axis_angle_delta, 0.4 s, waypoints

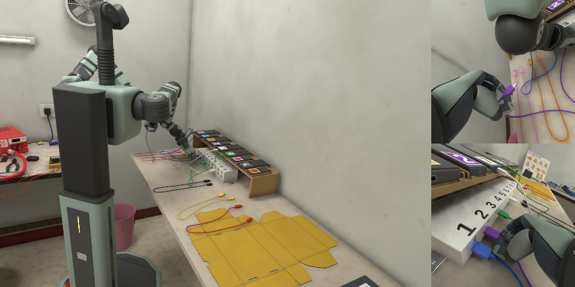R 455 -257 19, 31 -35 -89, -74 -67 1, 0, tips 14 29 90, 16 45 92, 5 36 60, -8 34 55. L 450 17 142, -7 -19 -98, -94 35 0, 3, tips 16 -27 91, 16 -48 92, 6 -38 53, -8 -36 47. Base. Camera -927 -758 647, 91 26 -33, 30 -95 8

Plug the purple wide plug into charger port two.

right position: 0.0 0.0 0.0; gripper: 0.3; thumb: 0.0 -0.3 0.0; index: -0.1 0.6 0.0; middle: 0.0 0.0 0.0; ring: 0.0 0.0 0.0
left position: 0.0 0.0 0.0; gripper: 0.0; thumb: 0.1 -0.7 -0.4; index: 0.1 0.6 -0.3; middle: 0.0 0.0 0.0; ring: 0.0 0.0 0.0
base: 0.0 0.0 0.0
